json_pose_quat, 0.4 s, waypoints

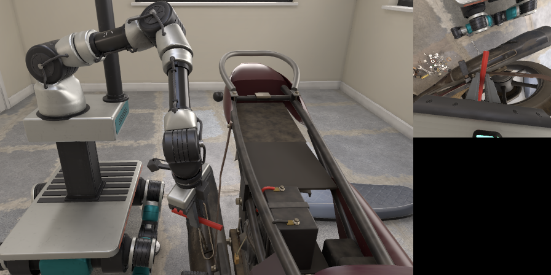R 309 416 579, -28 11 -95, -83 48 30, 14. Camera 988 416 1145, -90 3 -43, 4 100 0
{"arm": {"position": [0.309, 0.416, 0.579], "rotation": [0.096, 0.497, -0.854, -0.118], "gripper": 0.014}}

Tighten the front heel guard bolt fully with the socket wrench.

{"arm": {"position": [0.314, 0.414, 0.575], "rotation": [0.110, 0.345, -0.927, -0.098], "gripper": 0.062}}
